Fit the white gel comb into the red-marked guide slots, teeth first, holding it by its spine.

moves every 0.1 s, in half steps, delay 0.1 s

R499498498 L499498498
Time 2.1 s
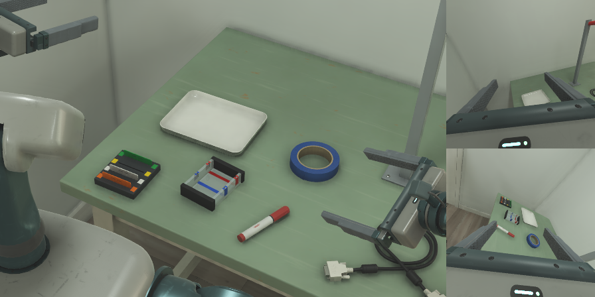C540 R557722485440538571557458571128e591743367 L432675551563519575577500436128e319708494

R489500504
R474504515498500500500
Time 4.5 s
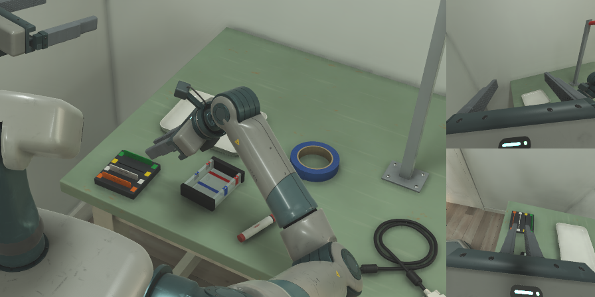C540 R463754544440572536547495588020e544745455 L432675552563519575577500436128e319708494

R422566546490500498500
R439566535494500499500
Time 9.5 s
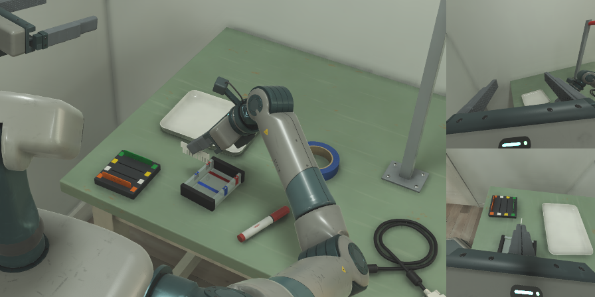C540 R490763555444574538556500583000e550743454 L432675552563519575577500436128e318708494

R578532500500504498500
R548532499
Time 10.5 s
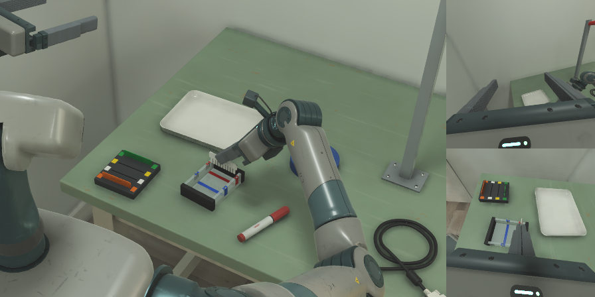C540 R503770555445574540559500581000e556744449 L432675552563519575577500436128e318708494

R500520498
R500516498
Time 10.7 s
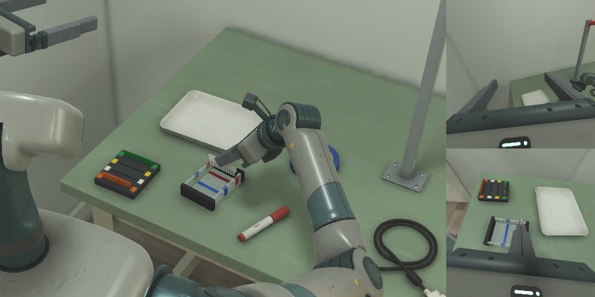C540 R502773556446574540559499581000e556746448 L432675552563519575577500436128e318708494

R500512498
hold
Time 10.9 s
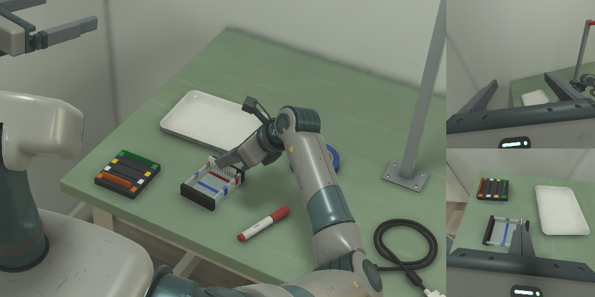C540 R502774556446574541559499581000e556746447 L432675552563519575577500436128e318708494

hold
hold
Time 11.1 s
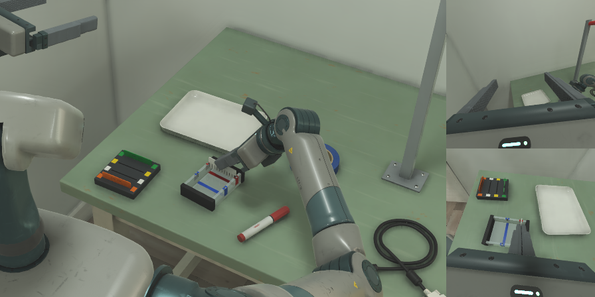C540 R502774556446574541559499581000e555746447 L432675552563519575577500436128e318708494

hold
R501498496
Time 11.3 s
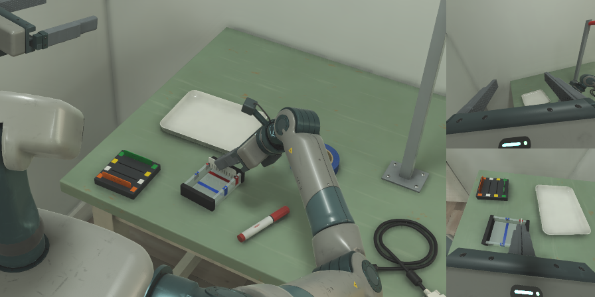C540 R502775556446574541559499581000e555746447 L432675552563519575577500436128e318708494

R501500496
R501504496
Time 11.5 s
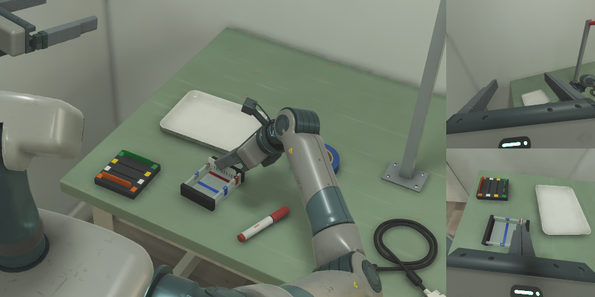C540 R502775556446574541559499581000e555746447 L432675552563519575577500436128e318708494

R502508499
R502510499
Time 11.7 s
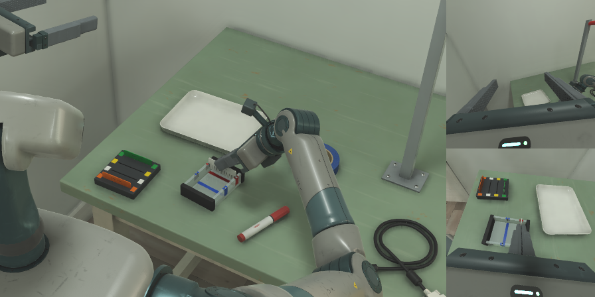C540 R502775555446574541559499581000e555746447 L432675552563519575577500436128e318708494

R500510498
R501510496
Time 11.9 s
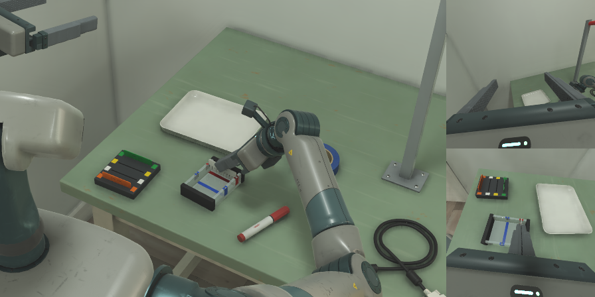C540 R502776556446574541559499581000e555747447 L432675552563519575577500436128e318708494

R501508496
R501506496
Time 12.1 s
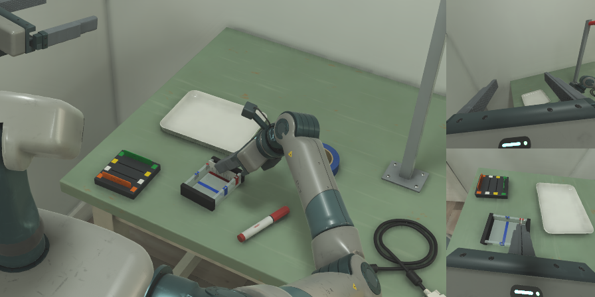C540 R502777556446574541559499581000e555747447 L432675552563519575577500436128e318708494

R500504498
hold
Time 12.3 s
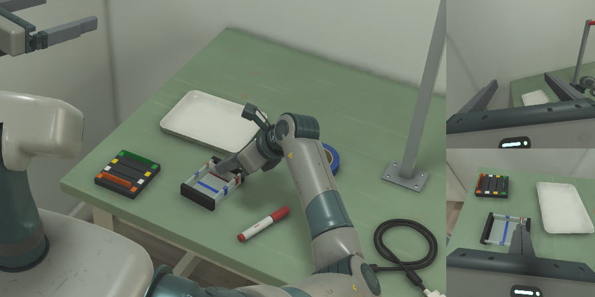C540 R502778555446573541559499581000e555747446 L432675552563519575577500436128e318708494

hold
hold
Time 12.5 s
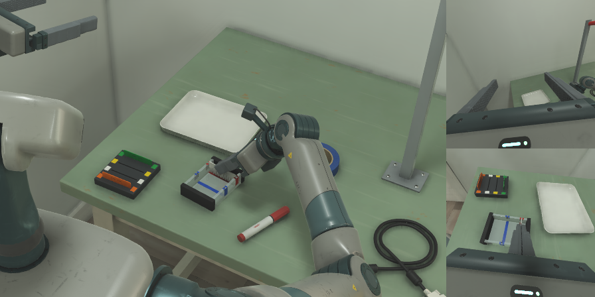C540 R502778555446574541559499581000e555747447 L432675551563519575577500436128e318708494

R500498498
hold
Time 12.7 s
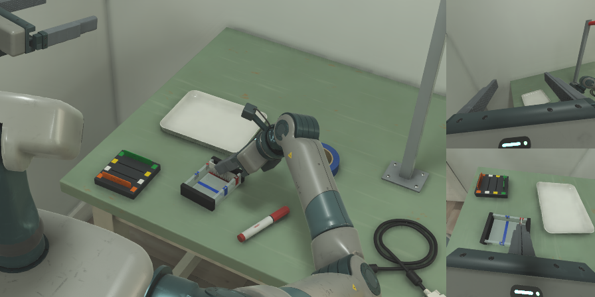C540 R502778556446574541559499581000e555747447 L432675552563519575577500436128e318708494

hold
hold
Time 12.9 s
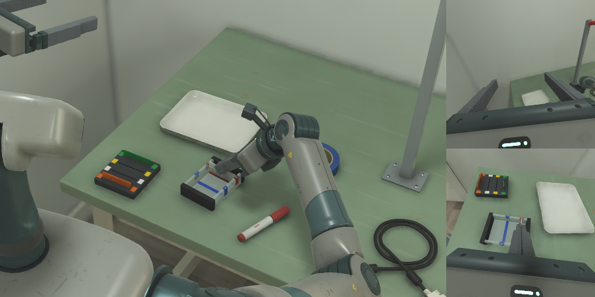C540 R502778556446574541559499581000e555747447 L432675552563519575577500436128e318708494

R500498498500500500510
R500498498500500500508
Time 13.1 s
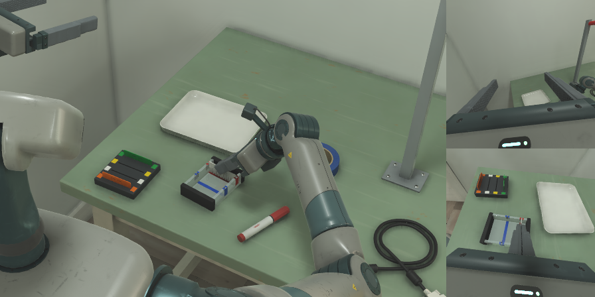C540 R502778556446574540559499581010e555747447 L432675552563519575577500436128e318708494

hold
R500490498
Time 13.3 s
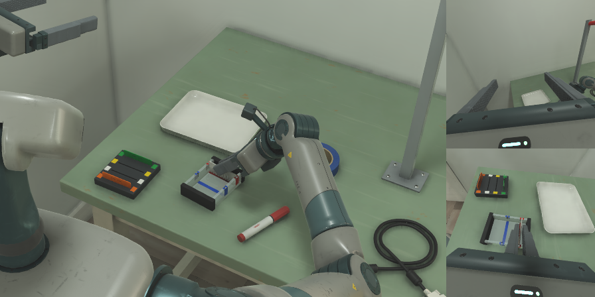C540 R502778556446574540559499581007e555747447 L432675552563519575577500436128e318708494

R501478496
R503456495
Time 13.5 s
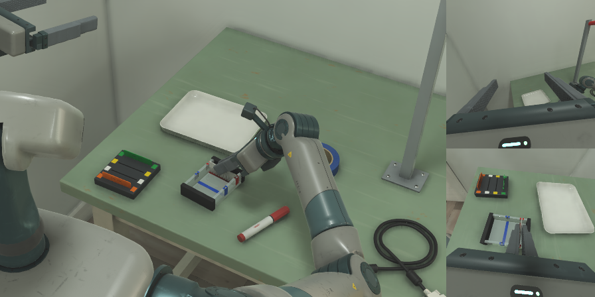C540 R502777556446574540559499581007e555747447 L432675552563519575577500436128e318708494

R508434492500500500540
R521412482500500500540
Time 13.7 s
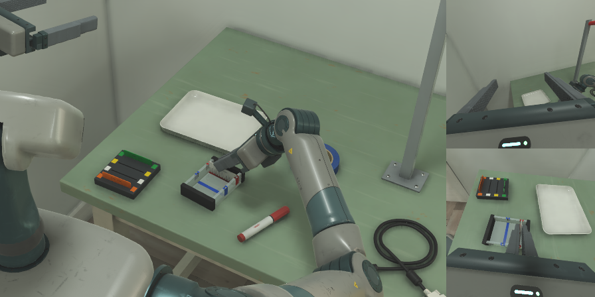C540 R502774555446574540559499581007e556746447 L432675552563519575577500436128e318708494

R535396473500500500540
R545392467500500502523
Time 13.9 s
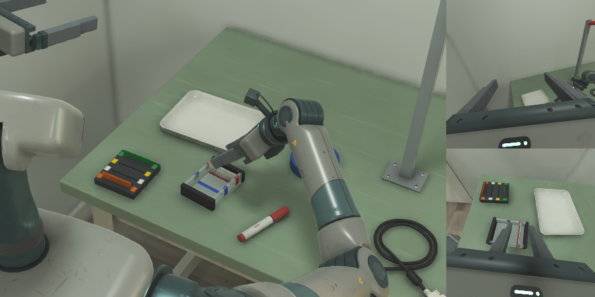C540 R504766554446574541559499580057e558744448 L432675552563519575577500436128e318708494

R547400464500498502500
R541422466e530470497
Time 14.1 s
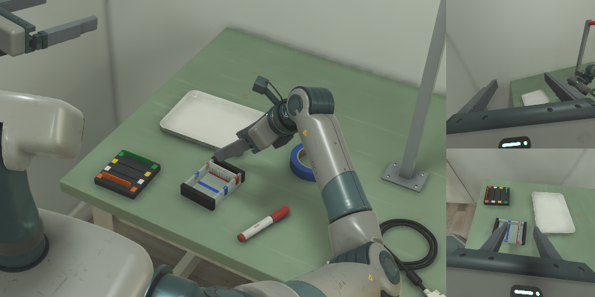C540 R509755551446574541560500580069e564738447 L432675551563519575577500436128e318708494

R531444474
R518466484
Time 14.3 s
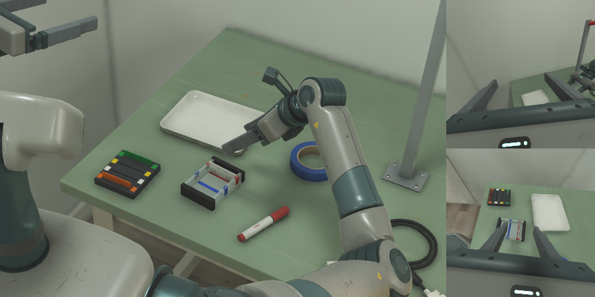C540 R512750549445573540559500581069e565737446 L432675551563519575577500436128e318708494

hold
hold
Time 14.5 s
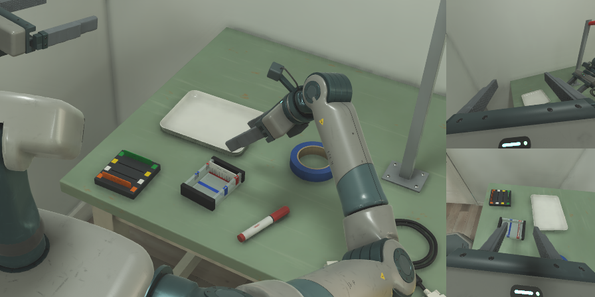C540 R513748548445573540559500581069e567736446 L432675552563519575577500436128e318708494

hold
hold
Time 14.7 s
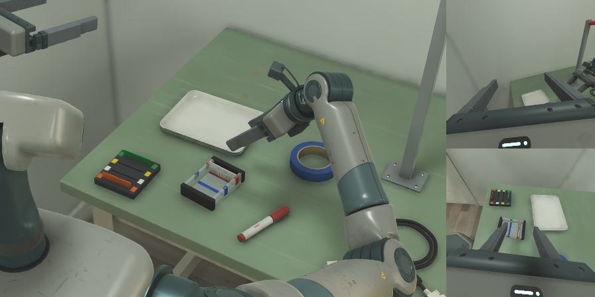C540 R513747548445573540559500581069e567735446 L432675552563519575577500436128e318708494

hold
hold
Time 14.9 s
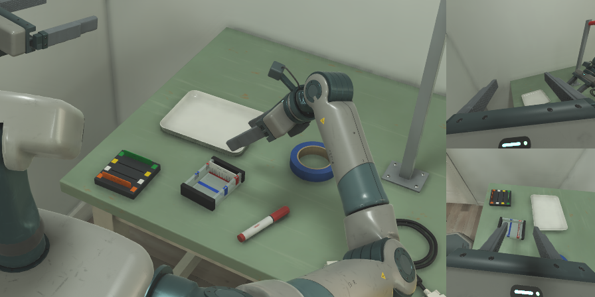C540 R513747548445574540559500581069e567735446 L432675552563519575577500436128e318708494

hold
hold
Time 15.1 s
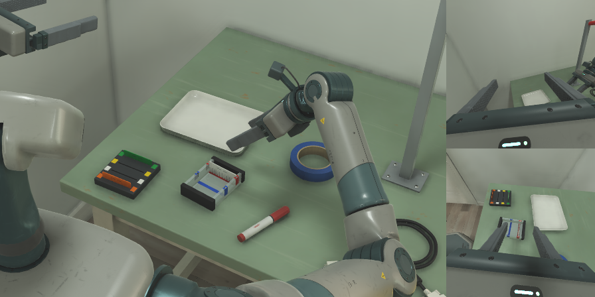C540 R513747548445574540559500581069e567735446 L432675552563519575577500436128e318708494

hold
hold
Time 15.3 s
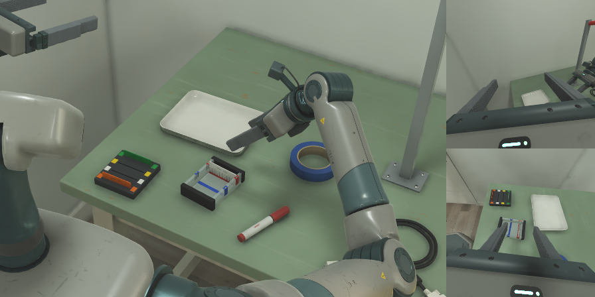C540 R513747548445574540559500581069e567735446 L432675552563519575577500436128e318708494

hold
hold
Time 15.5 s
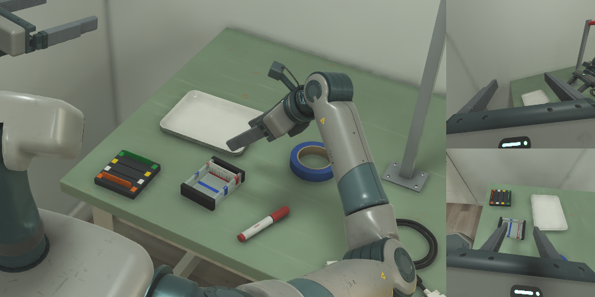C540 R513747548445574540559500581069e567735446 L432675552563519575577500436128e318708494

hold
hold
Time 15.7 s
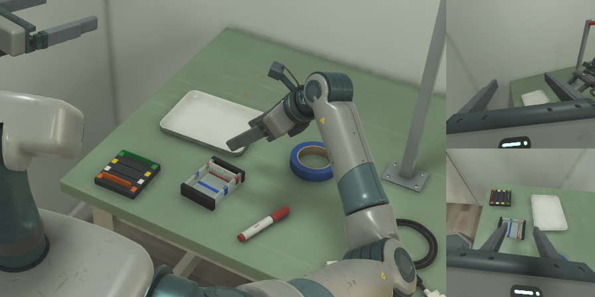C540 R513747548445574540559500581069e567735446 L432675552563519575577500436128e318708494

hold
hold
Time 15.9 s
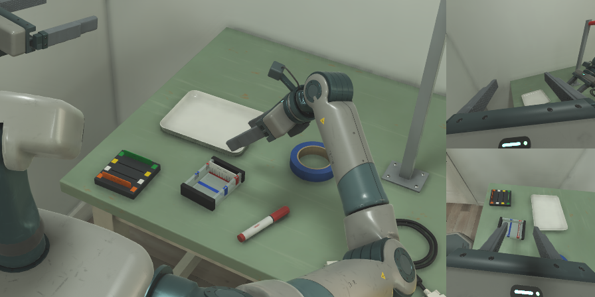C540 R513747548445574540559500581069e567735446 L432675552563519575577500436128e318708494

done
